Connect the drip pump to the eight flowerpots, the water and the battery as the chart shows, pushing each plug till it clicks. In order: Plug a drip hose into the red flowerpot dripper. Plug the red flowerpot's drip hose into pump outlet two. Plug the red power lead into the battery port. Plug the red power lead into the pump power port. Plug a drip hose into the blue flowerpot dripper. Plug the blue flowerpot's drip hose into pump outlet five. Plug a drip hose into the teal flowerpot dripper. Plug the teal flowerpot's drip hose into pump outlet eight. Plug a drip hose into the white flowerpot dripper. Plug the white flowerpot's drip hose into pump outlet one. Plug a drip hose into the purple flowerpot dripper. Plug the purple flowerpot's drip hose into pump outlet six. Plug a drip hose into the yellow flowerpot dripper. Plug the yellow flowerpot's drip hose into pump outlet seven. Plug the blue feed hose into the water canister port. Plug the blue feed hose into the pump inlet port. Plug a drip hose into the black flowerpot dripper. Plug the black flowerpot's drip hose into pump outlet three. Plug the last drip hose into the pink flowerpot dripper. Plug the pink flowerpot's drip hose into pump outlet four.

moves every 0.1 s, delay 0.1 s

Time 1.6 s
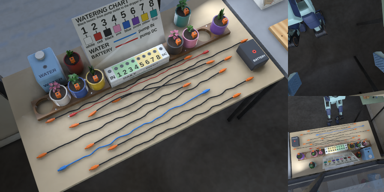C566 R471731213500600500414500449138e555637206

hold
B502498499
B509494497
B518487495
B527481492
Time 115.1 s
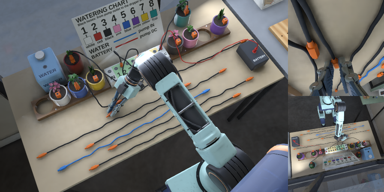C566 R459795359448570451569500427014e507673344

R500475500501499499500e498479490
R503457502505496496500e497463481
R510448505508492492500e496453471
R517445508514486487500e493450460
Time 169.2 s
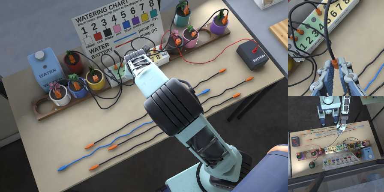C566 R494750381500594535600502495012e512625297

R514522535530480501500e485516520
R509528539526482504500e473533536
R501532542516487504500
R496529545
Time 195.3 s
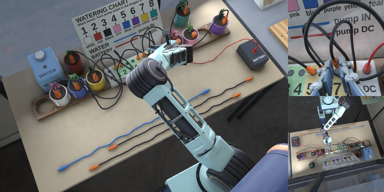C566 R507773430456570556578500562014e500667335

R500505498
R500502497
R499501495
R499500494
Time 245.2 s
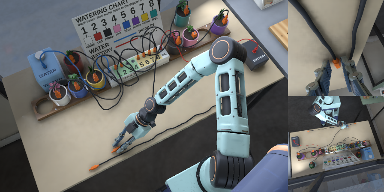C566 R468794317442570460557501418024e565681364

R500502499500501500490
R500502500500500500490
R500501500500500499493
R500501500501500499493
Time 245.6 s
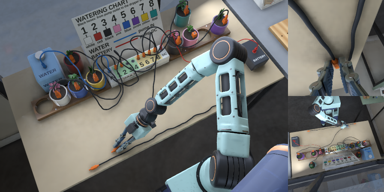C566 R468795317441570460557501418015e566682364

R500501500501500500493
R500501501500500500500
hold
hold
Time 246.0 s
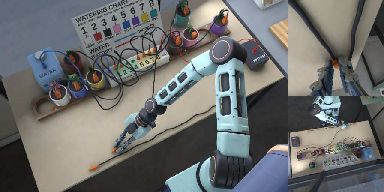C566 R468795317441570460557501418014e565681364

hold
R500490500
R500476501501500499500
R500459505503496495500
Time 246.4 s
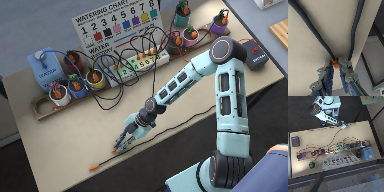C566 R468793317441570460557501418014e566680363

R500449511507490491500
R500449518512484485500
R500453525517480482500e449421442
R501458532521478481500e453439441
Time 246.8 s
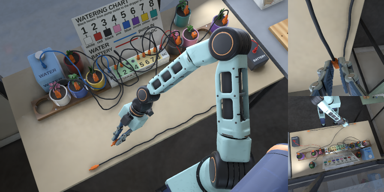C566 R468774321457582462567501426014e554649351

R503464537523478482500
R505469543526478484500
R507475544527478486500
R508480545528478488500
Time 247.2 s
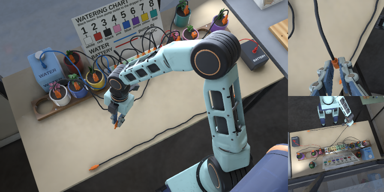C566 R470757337490598484588501453014e538629328

R509484547530477490500
R510490548531477493500
R510494549531478496500
R508500540525482498500
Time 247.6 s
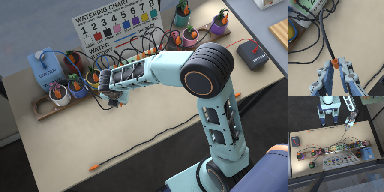C566 R474751356503597525599501485014e531623315

R506506530520485500500
R506509526517487501500
R506511525516488501500e486507501
R505516529515489502500e487514516
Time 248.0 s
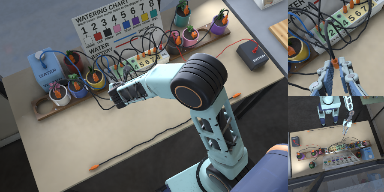C566 R477752371494584554600501509014e525622309

R504523533513489502500e493522535
R501526537510491502500e504529550
R497526544506495502500e506532551
R494525547e502530540
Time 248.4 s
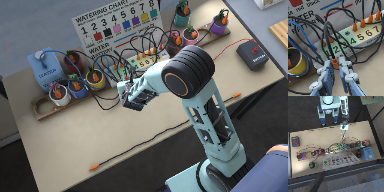C566 R478761384484573567597500523014e523630322

R494520539501499501500e498524526
R496513526
R498505512
hold
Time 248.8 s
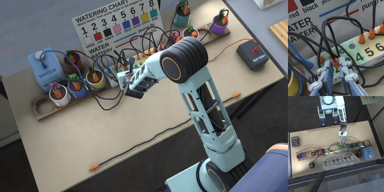C566 R476769401482571568597501525014e522641334

hold
hold
hold
hold
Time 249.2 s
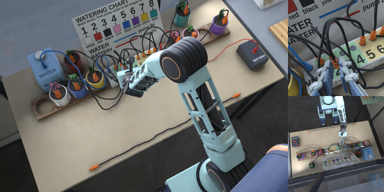C566 R476769401482571568597501525014e522641334

hold
hold
hold
hold
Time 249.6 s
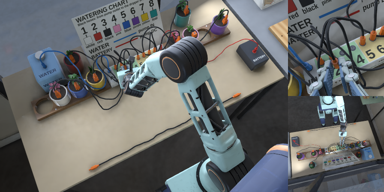C566 R476769401482571568597501525014e522641334

hold
R502494510
R503488519
R504493523
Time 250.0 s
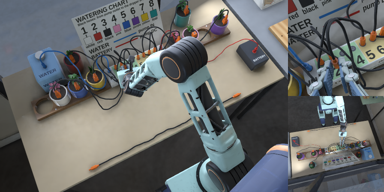C566 R476768403482570569597500525014e523641334

R504501522
R502512513
R500518504
R500518500
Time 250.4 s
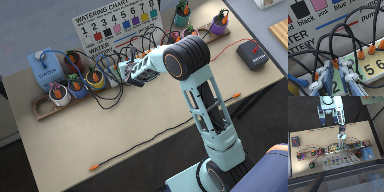C566 R477769411482571568597501525014e524643337

R500514500
R501507502
R500503505
R500501508
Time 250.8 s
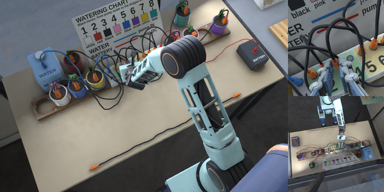C566 R477774412482570569597501525014e523647340

R500500509
R500499506
R500500502
R500500499
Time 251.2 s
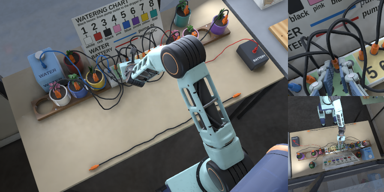C566 R478775415482571568597501525014e523648341

R500500497
R500500497
R500501498
R500503500
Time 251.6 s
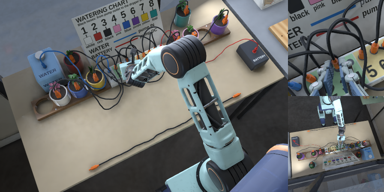C566 R478774414482571569597501525014e523648341

R500505501
R500508500
R500511499
R500512499
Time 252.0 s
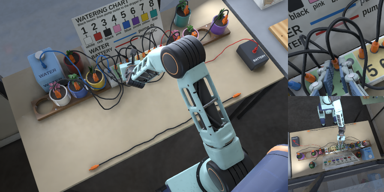C566 R477776414482570569597501525014e523649341

R501513499
R501514498
R501516498
R501514498
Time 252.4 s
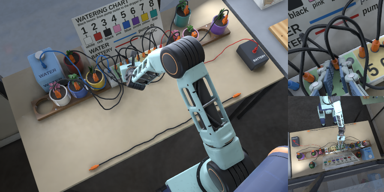C566 R477777414481569570597501525014e523651343

R501512498
hold
hold
R500505499
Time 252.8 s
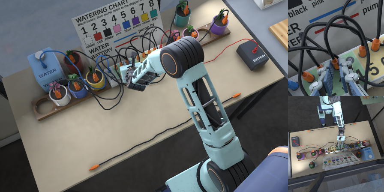C566 R477778414481568571597501525014e523652343

R500499501
R500498501
hold
hold
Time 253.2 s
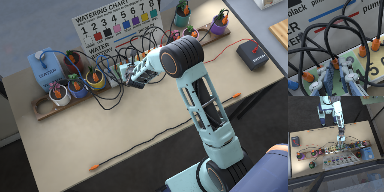C566 R477778414482571568597501525014e523650342

R500498500500500500510
R500498500500500500507
hold
hold
R501496496
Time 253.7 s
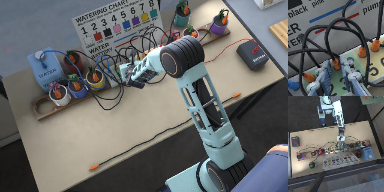C566 R477777414482571568597501525021e523650342

R503487488
R507476476
R511468462
R520466455500500500503
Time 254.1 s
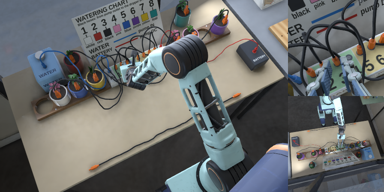C566 R479772409482571568597501525021e525644338

R533468457
R546475466500505500500
R553482476499515500500
R549488485499525499500
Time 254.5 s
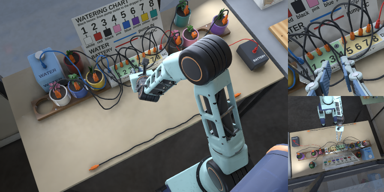C566 R492758391483570569597501523024e534628325

R540492492499534499500e485494480
R531495495498539500500e480501489
R528496497496542500500e484505499
R529497498495544501500e488508507
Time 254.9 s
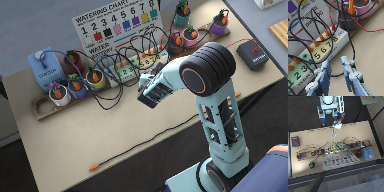C566 R510754386514572568597502478024e531624317

R529498498494545503500
R531498499494546504500
R532499500494546506500
R532500501495545508500
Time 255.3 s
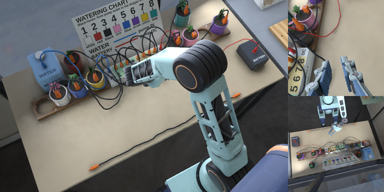C566 R523752386549578540562501422024e529628323

R535500501496546510500
R536500501498545511500
R536501501500544512500
R536502501503543513500
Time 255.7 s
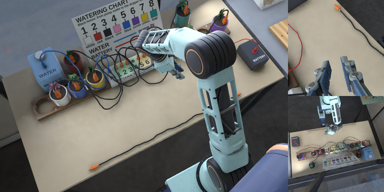C566 R538752386550587500499500400024e538631332

R537502500505542514500
R537502499508542514500
R537504498510542512500
R534505497512542511500
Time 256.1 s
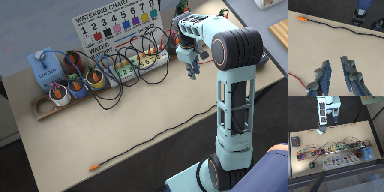C566 R555753386523595482438500422024e553629334

R534505497515541510500
R533506496518541507500
R533507495520542504500
R531508495521541501500
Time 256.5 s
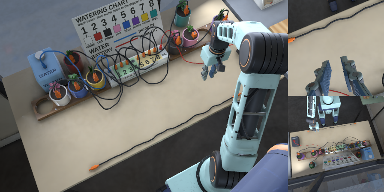C566 R570755385501600496404500473024e565623325

R528509495521539498500
R526511494521538495500
R520510496517532493500
R515509498514527492500
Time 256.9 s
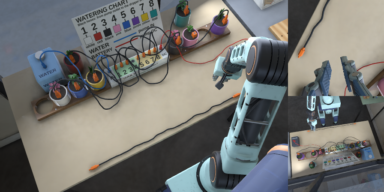C566 R582760382509596526406500534024e563619318

R514509498513525491500
R515512498513526488500e430528520
R518515498513529485500
R522520496512528483500
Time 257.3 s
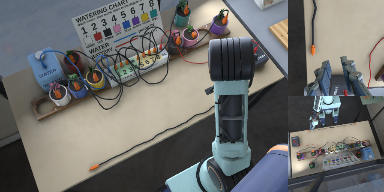C566 R589764381533587537427499569024e541625324

R526530493510524484500
R525537489506517488500
R516534488502507494500
R506525490
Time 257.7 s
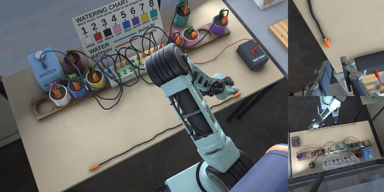C566 R600776377563572530457499590024e512653336

R501512495
hold
hold
hold
